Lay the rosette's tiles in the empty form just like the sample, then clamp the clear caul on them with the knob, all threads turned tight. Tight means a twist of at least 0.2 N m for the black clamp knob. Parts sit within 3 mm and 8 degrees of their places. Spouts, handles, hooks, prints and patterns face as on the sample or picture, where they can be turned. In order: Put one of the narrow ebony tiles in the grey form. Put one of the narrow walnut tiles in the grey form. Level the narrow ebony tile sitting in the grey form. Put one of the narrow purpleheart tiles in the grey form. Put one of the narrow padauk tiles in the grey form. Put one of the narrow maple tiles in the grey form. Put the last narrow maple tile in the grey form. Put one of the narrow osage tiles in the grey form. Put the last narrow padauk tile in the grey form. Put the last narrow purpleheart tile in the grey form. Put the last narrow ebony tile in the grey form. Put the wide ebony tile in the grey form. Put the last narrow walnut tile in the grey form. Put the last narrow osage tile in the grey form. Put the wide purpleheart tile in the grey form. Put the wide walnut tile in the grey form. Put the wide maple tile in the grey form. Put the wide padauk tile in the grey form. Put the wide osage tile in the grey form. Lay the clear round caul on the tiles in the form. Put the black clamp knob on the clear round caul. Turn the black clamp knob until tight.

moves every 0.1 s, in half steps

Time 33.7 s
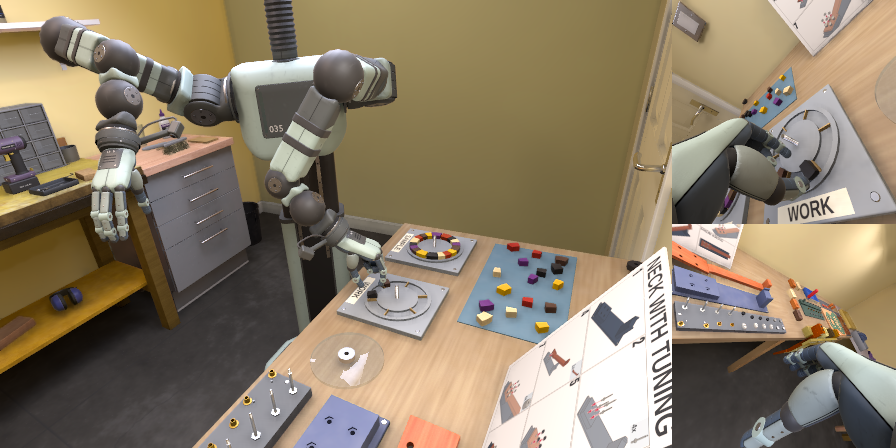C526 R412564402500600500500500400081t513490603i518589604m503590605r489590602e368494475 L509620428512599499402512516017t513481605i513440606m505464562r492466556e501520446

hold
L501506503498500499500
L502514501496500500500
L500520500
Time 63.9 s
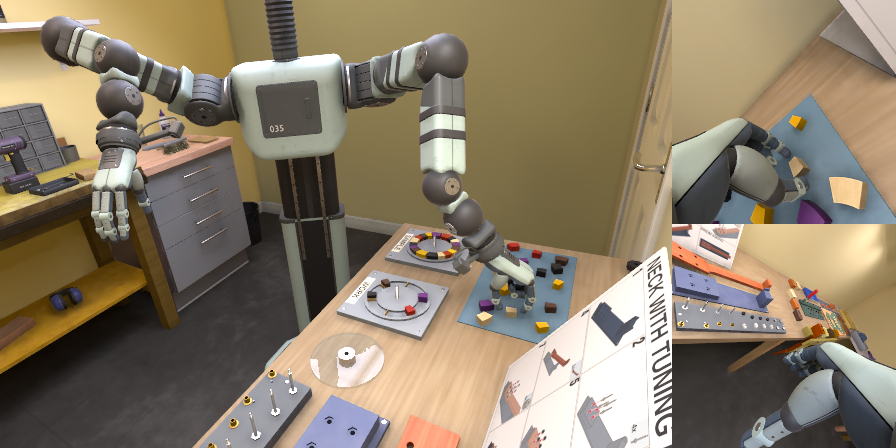C526 R412564402500600500500500400081t513490603i518589604m503590605r489590602e368494475 L574627409500600500405500530017t512481604i513440605m505463562r492466555e547518448

hold
hold
hold
Lt500498500i500504500
Lt500496500i500505500
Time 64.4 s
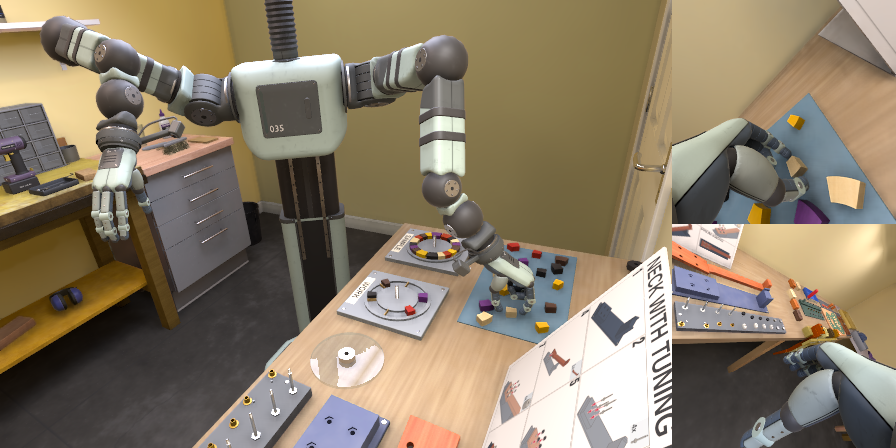C526 R412564402500600499500500400081t513490603i518589604m503590605r489590602e368494475 L574628409500600500405500530016t512481604i513441605m505463562r492466555e547519447

Li500506500
Lt500496500i500506500
Lt500497500i500506500
Lt500496500i500506500
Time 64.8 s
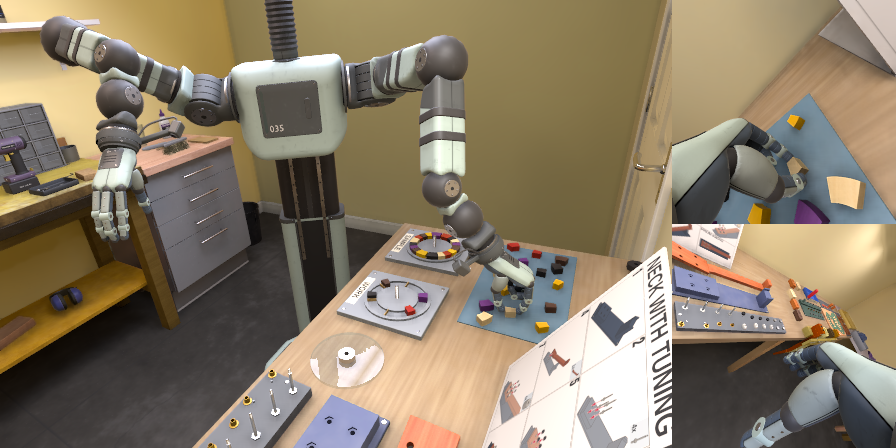C526 R412564402500600500500500400081t513490603i518589604m503590605r489590602e368494475 L574628409500600500405500530009t512477604i513448606m505463562r492466555e547519447

Lt500501500i500503500
Lt501495499i501506498
Lt501490497i502511496m500500497r500500498
Lt501485496i502513495
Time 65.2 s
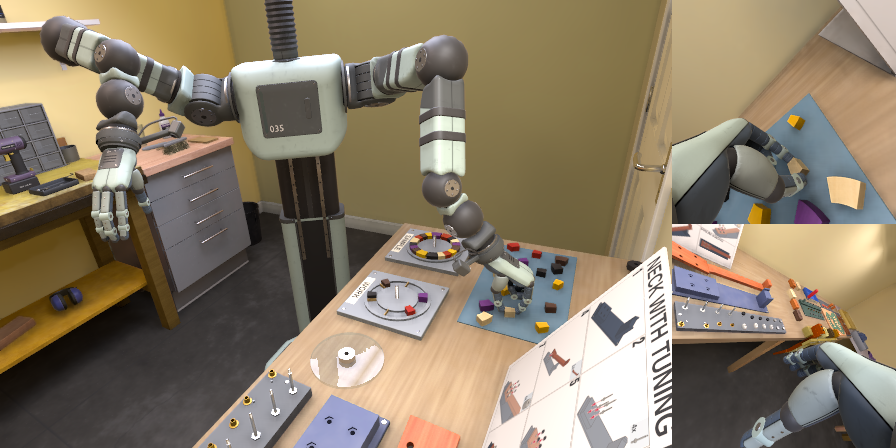C526 R412564402500600500500500400081t513490603i518589604m503590605r489590602e368494475 L574628409500600500405500530007t513477604i513450605m505463561r492466554e547519447

L499490502r500500497
L499474504t501485496i502513495m500500497
L491466507500520500500r500500498
L478470513500554500500m500500497r500500498
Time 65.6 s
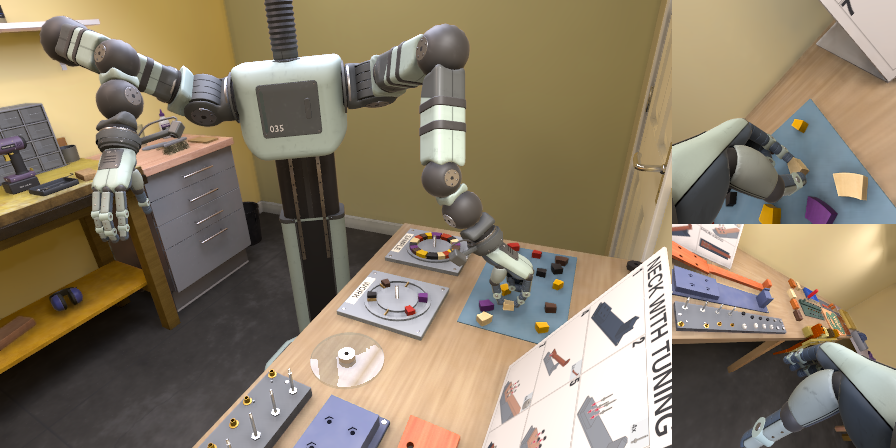C526 R412564402500600500500500400081t513490603i518589604m503590605r489590602e368494475 L572623409500600500409500540007t512476604i513450605m505463558r492466552e547514449

L468478518500578500500e530454528
L464482523498586499500m500500497r500500498
L462486522498588499500
L460490522500590500500m500500498r500500498
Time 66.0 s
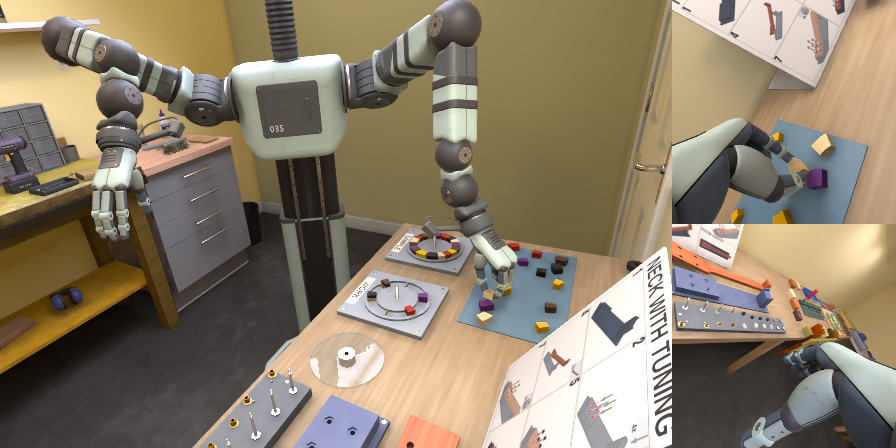C526 R412563402500600499500499400081t513490603i518589604m503590605r489590602e368494475 L564620414500600500450500586007t512476604i513450605m505463555r492466550e554505455

L458492521500590500500m500500498r500499498
L458492521499590502500
L458494521499590502500
L458496523500592500500
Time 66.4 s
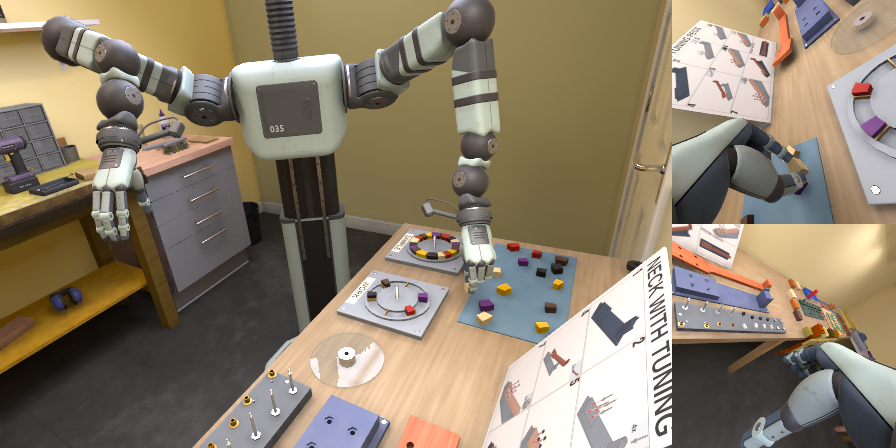C526 R412564402500600500500500400081t513490603i518589604m503590605r489590602e368494475 L556619418500600501512500599007t512476604i513450605m505463553r492465548e562503461

L455498524500592500500m500499499r500499499
L455498524500592500500
L455500524500590500500
L455500524500590500500
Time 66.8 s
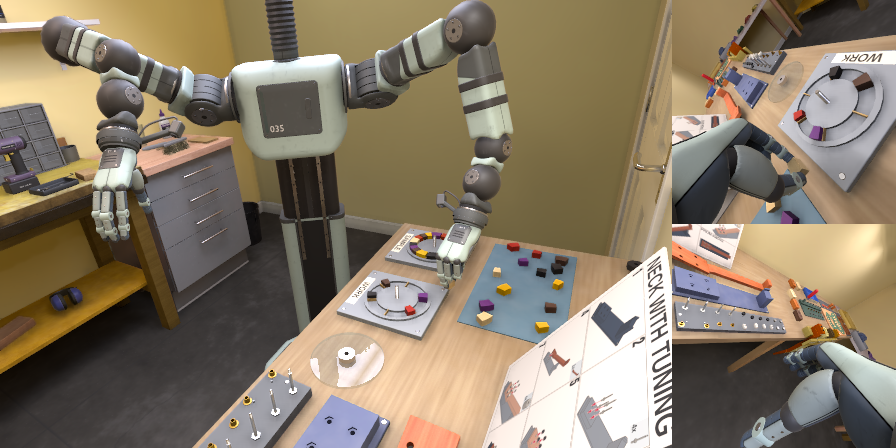C526 R412564402500600500500500400081t513490603i518589604m503590605r489590602e368494475 L546619422500600501571499570007t512476604i513450605m505462552r492464547e562506459

L455504524500588500500
L455506524500586500500
L460508522500570500500
L468510518500546500500
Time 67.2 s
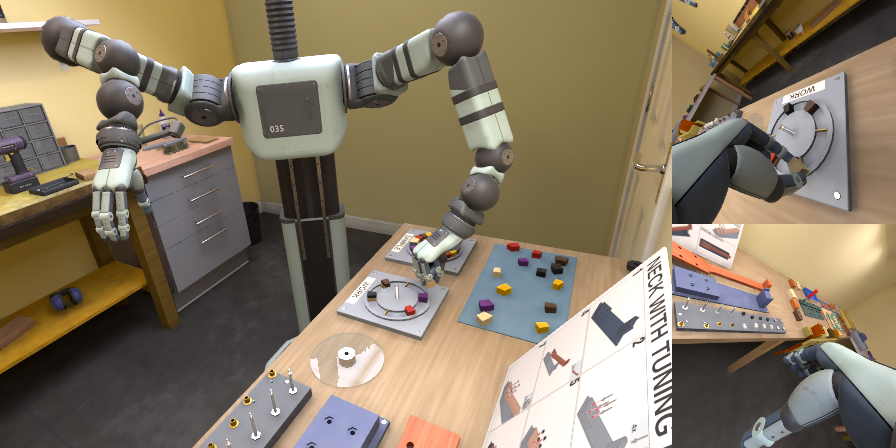C526 R412564402500600500500500400081t513490603i518589604m503590605r489590602e368494475 L537620426501600500598499521007t512476604i513450605m505462552r492464547e555510454

L481508512502524501500
L491504507
L499500504500502500500
hold
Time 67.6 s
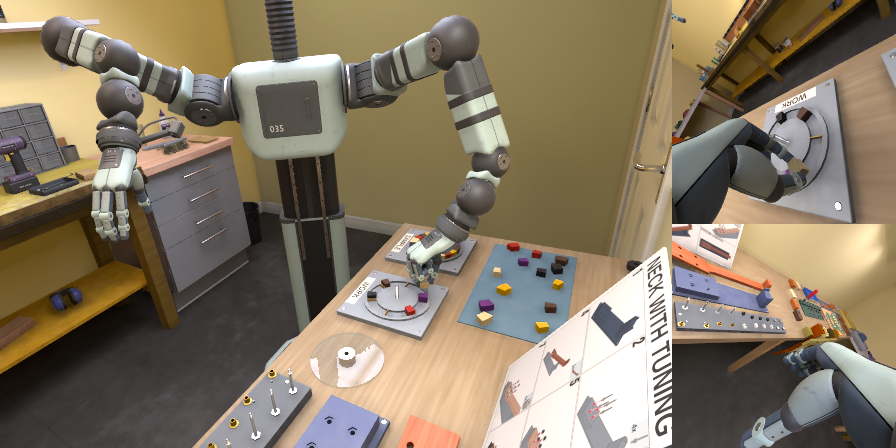C526 R412564402500600499500499400081t513490603i518589604m503590605r489590602e368494475 L536621428501600501599499514007t512476604i513450605m505462552r492464547e553511452

hold
hold
L494508498501502492500t502485495
L491518497504506484500
L491518497504506482500
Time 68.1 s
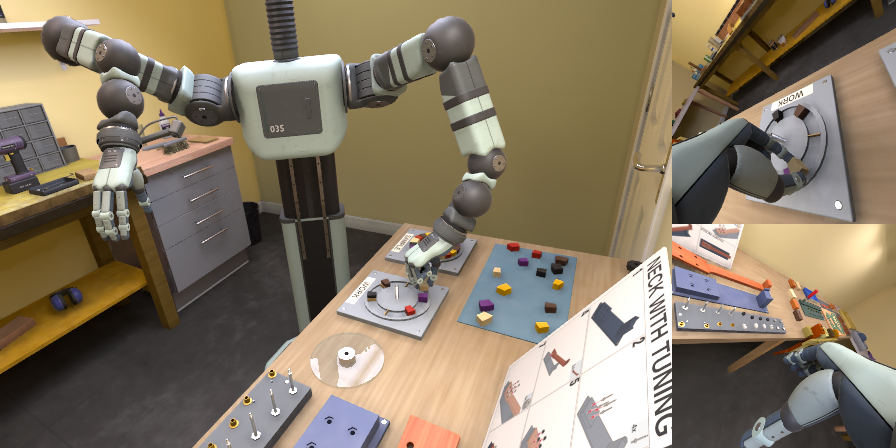C526 R412564402500600499500499400081t513490603i518589604m503590605r489590602e368494475 L535623427506600502599494512007t513475604i513450605m505462552r492464547e549512450

L492514499502502484500
L493508502500500489500
L493504502501500498500
L498502499498500510500
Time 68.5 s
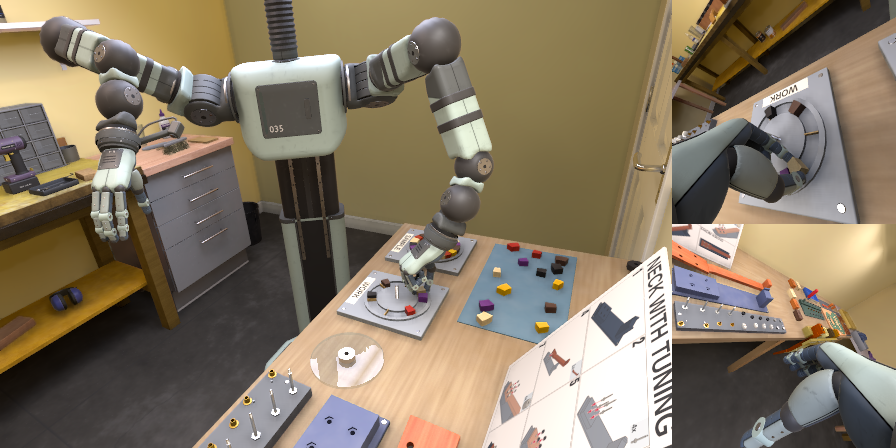C526 R412564402500600500500500400081t513490603i518589604m503590605r489590602e368494475 L534625426514599503598486511007t513475604i513450605m505462552r492464547e544512448

L504504500498500518500
L506504500498500518500
L506504500499500515500
hold
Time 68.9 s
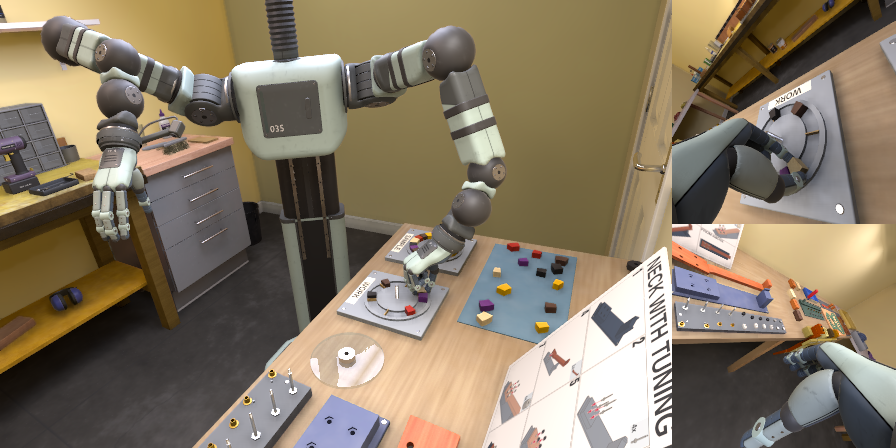C526 R412564402500600499500499400081t513490603i518589604m503590605r489590602e368494475 L534626426502600502599498511007t513476604i513450605m505462552r492464547e551516450

hold
L502502501
hold
L499500502500500500500
hold
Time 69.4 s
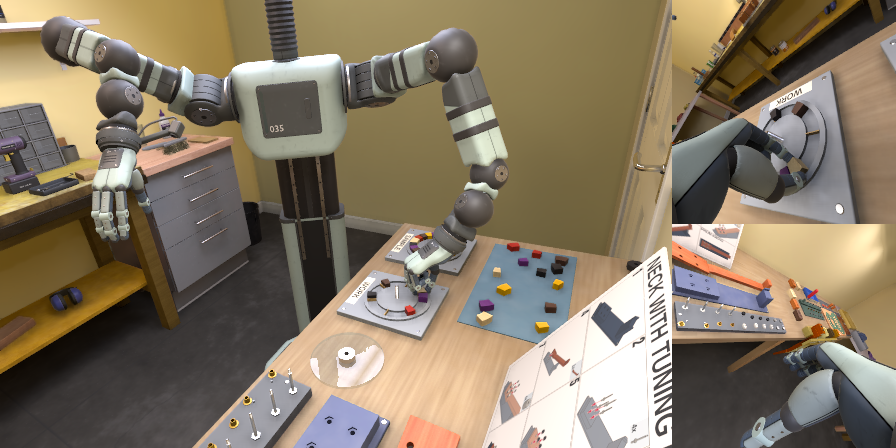C526 R412564402500600500500500400081t513490603i518589604m503590605r489590602e368494475 L534626426501600502599499511007t513476604i513450605m505462552r492464547e552516450

hold
hold
L499498502
hold
hold
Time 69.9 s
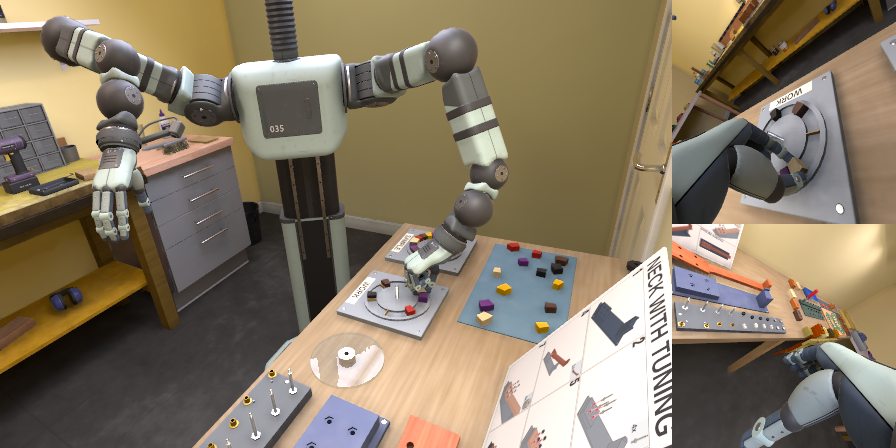C526 R412564402500600500500500400081t513490603i518589604m503590605r489590602e368494475 L534626426501600502599499511007t513476604i513450605m505462552r492464547e551516450

hold
Lt501487496i502512496
Lt501494498i501506498
Lt500501500i500501500
Li500499500
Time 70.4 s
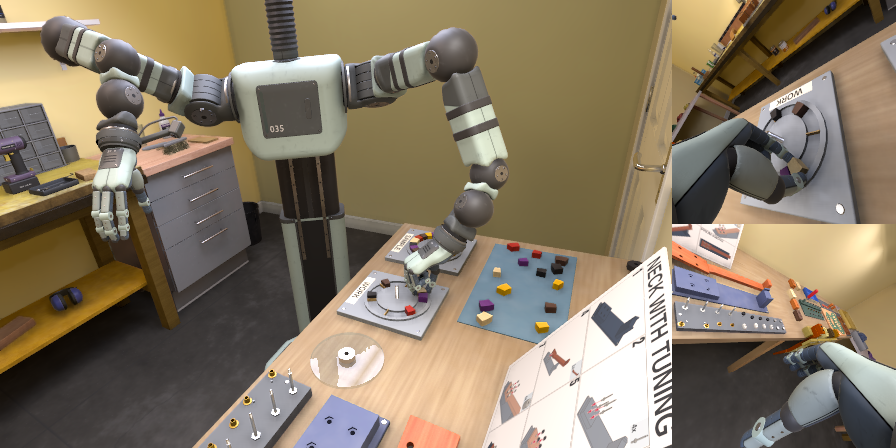C526 R412564402500600499500499400081t513490603i518589604m503590605r489590602e368494475 L534626426501600502599499511009t513477604i513449605m505462552r492464547e551516450

hold
Lt500500499i500499500
Lt500501500i500498500
Lt500505500i500494500m500500501r500500501
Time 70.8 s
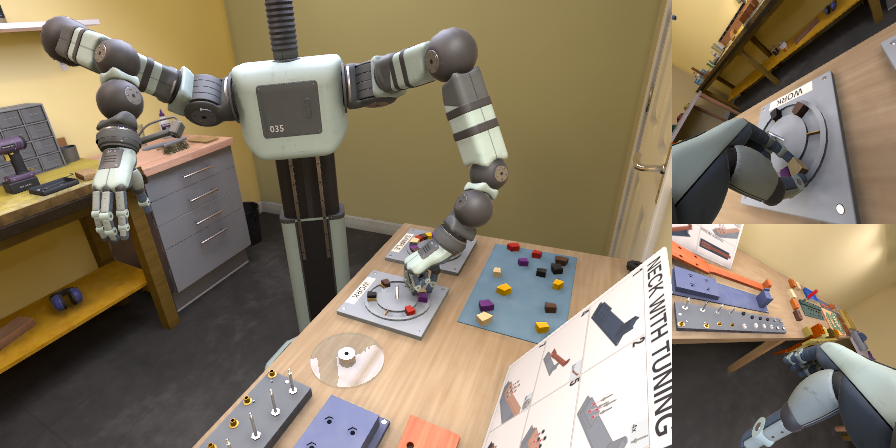C526 R412564402500600500500500400081t513490603i518589604m503590605r489590602e368494475 L534626426501600502599499511011t513478604i513447605m505462552r492464547e551516450

Lt500505500i500491499m500501504r500501504
Li500493500m500501503
Lt500500501i500497500m500502506r500501505
Lm500501506r500501505
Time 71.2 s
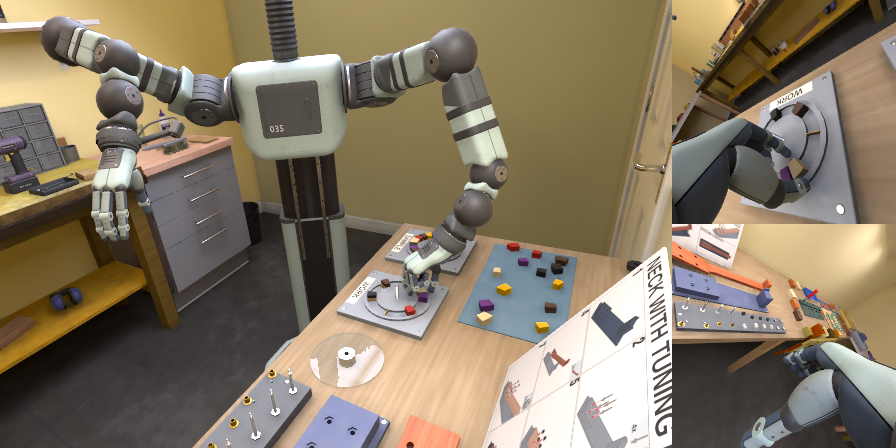C526 R412564402500600500500500400081t513490603i518589604m503590605r489590602e368494475 L534626426501600502599499511018t513482604i513440605m505464557r492465552e551516450

L502498501m500500505
L504490501498498499500t500499500m500499504
L509476505498494499500m500500502r500500501
L531470514500476500500m500500501
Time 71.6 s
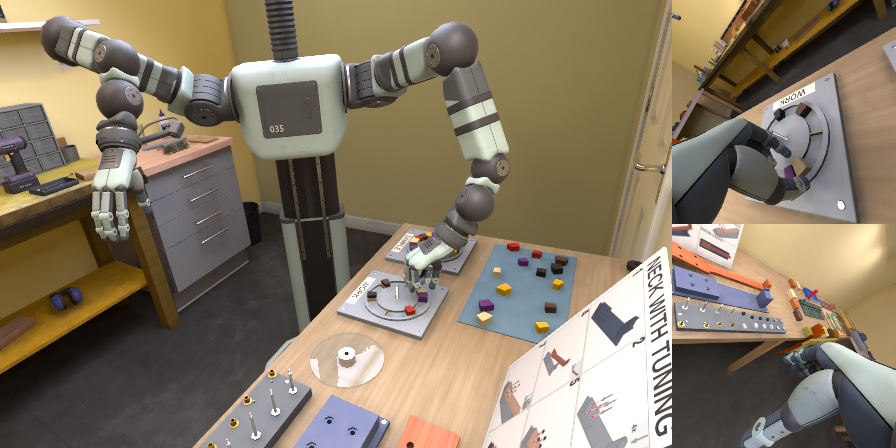C526 R412564402500600500500500400081t513490603i518589604m503590605r489590602e368494475 L535623426501600502599499515017t513481605i513440605m505464562r492466555e552514451

L565472526500452500500
L587480536497436501500
L598488540497430501500
L601496539497430501500
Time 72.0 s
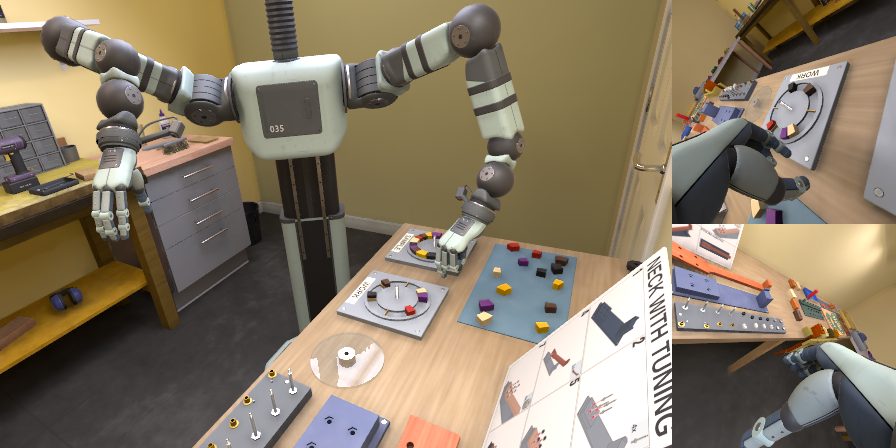C526 R412563402500600499500499400081t513490603i518589604m503590605r489590602e368494475 L554619434500600501582500558017t513481605i513440605m505464562r492466555e565508461

L599500539498432499500
L595506537500436500500
L591510536500440500500
L576514530498452499500
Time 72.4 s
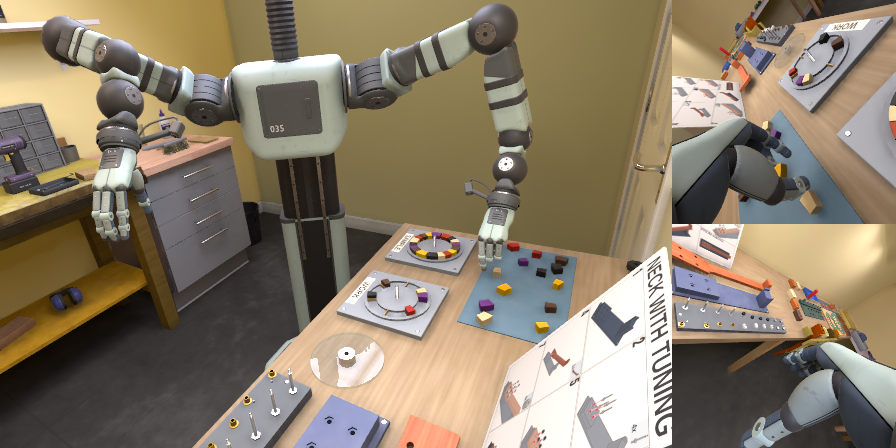C526 R412564402500600500500500400081t513490603i518589604m503590605r489590602e368494475 L574621441499600500547500588017t513481605i513440605m505464562r492466555e577508473

L552514521499470497500
L527510512501486498500
L509502505
hold
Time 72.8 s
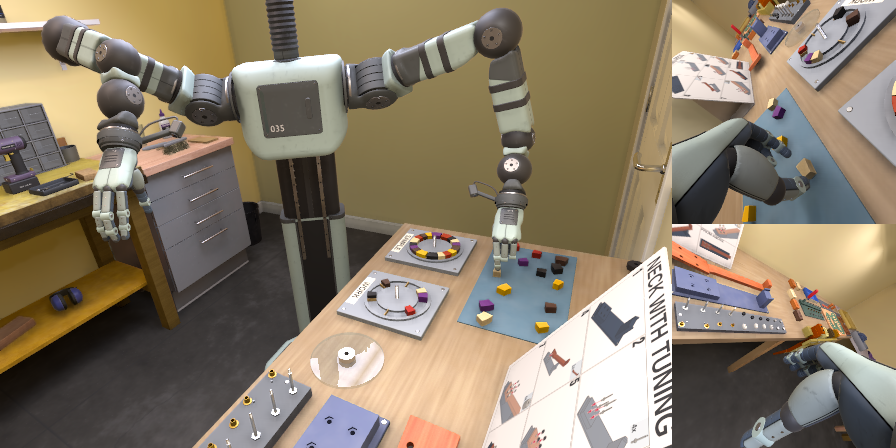C526 R412564402500600500500500400081t513490603i518589604m503590605r489590602e368494475 L580623443500600500538500592017t513481605i513440605m505464562r492466555e580510476

hold
hold
L499498502
L499500502
L499506502
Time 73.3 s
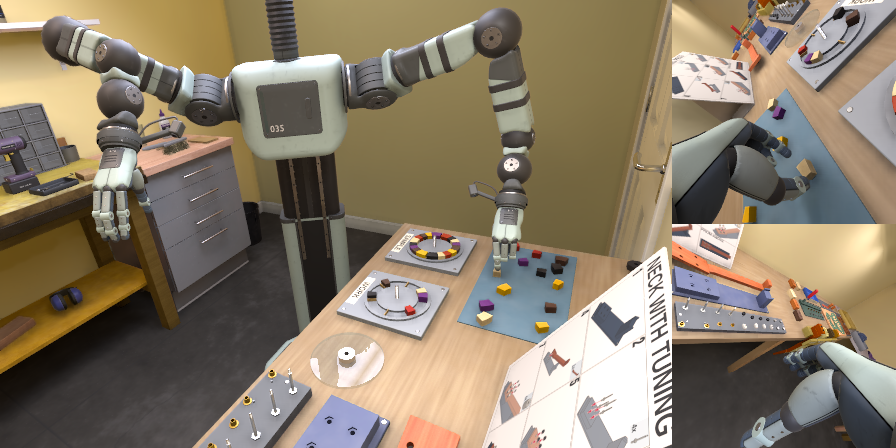C526 R412564402500600499500499400081t513490603i518589604m503590605r489590602e368494475 L579623443500600500539500592017t513481605i513440605m505464562r492466555e580510476

L501514503498502499500
L501520503
L501520503
L499514502
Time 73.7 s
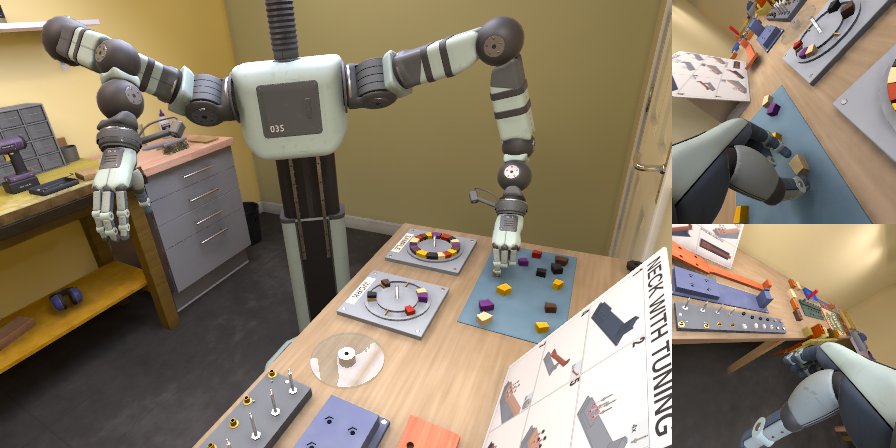C526 R412564402500600500500500400081t513490603i518589604m503590605r489590602e368494475 L580627443500600500540500592017t513481605i513440605m505464562r492466555e582514476

L499508502
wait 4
L497498501
hold
hold
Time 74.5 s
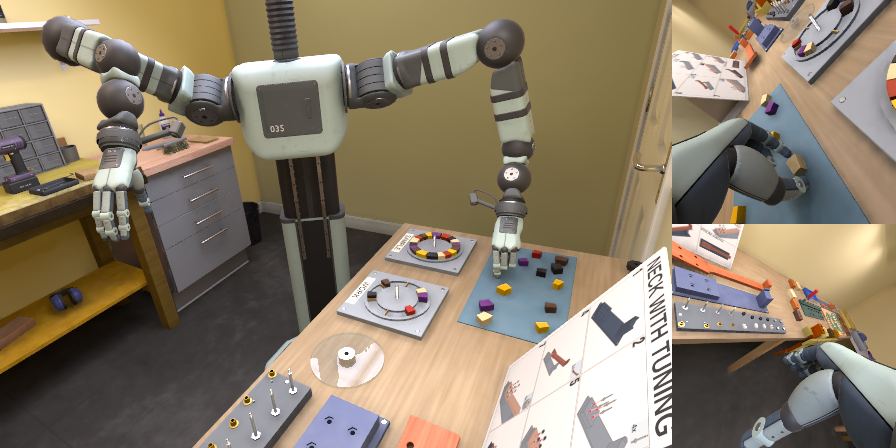C526 R412564402500600500500500400081t513490603i518589604m503590605r489590602e368494475 L580628443501600500539500592017t513481605i513440605m505464562r492466555e582515476

Lt500499500
Lt500496500i500503500
Lt500494500i500504500
Li500504500
Lt500495500i500504500
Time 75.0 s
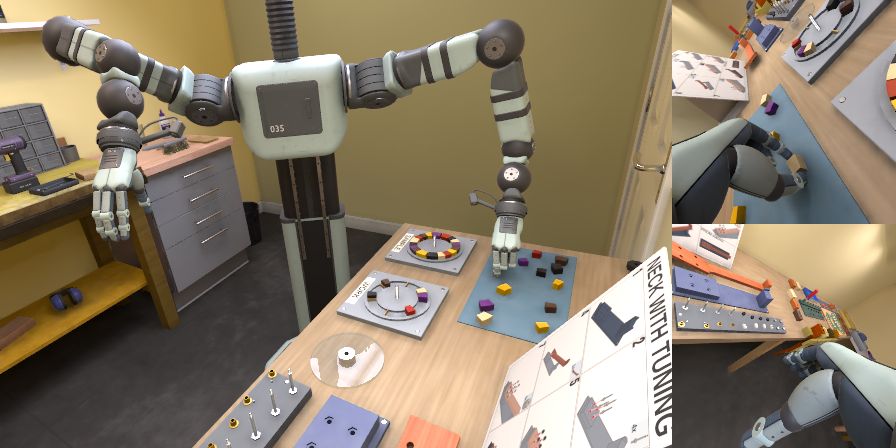C526 R412564402500600500500500400081t513490603i518589604m503590605r489590602e368494475 L580628443501600500539500592009t513476605i513444605m505464562r492466555e582515476

Lt500495500i500504500
Li500504500
Lt500498499i500502499
Lt500493498i501507498m500500499r500500499
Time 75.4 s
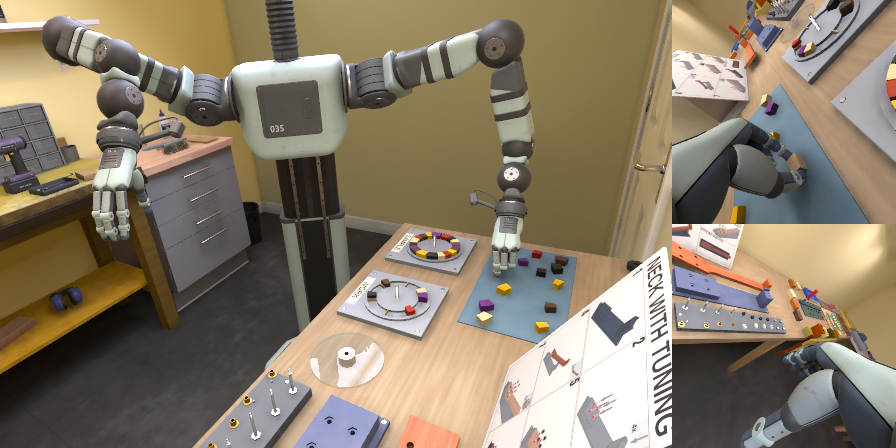C526 R412564402500600500500500400081t513490603i518589604m503590605r489590602e368494475 L580628443501600500539500592007t513474605i513446605m505464562r492466555e582515476

Lt501488496i502512496m500500497r500500497
Lt501486495i502513496
L497488503t501486495i501513496m500500497
L497472503i501513496m500500497r500500498
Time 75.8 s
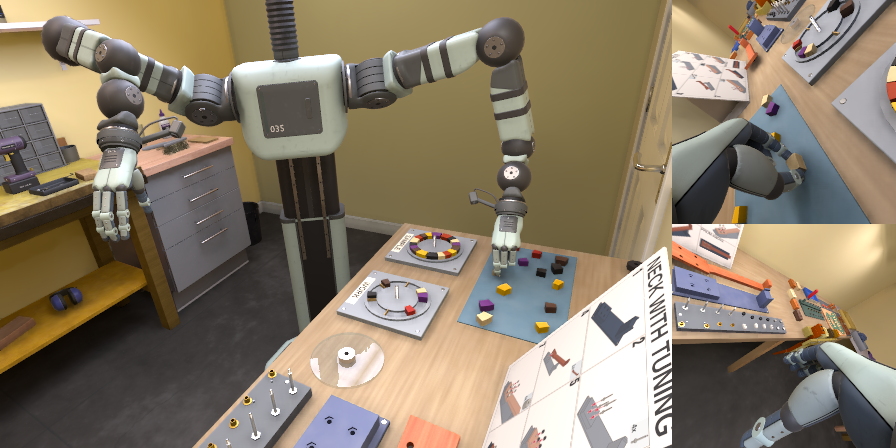C526 R412564402500600500500500400081t513490603i518589604m503590605r489590602e368494475 L580627443501600500539500592005t513472604i513446605m505464559r492466552e582514476

L478464490500494500500t501487496r500500498
L448466472500486500500m500500497r500500498
L423472461502480501500
L414478456501478503500m500500497r500500498
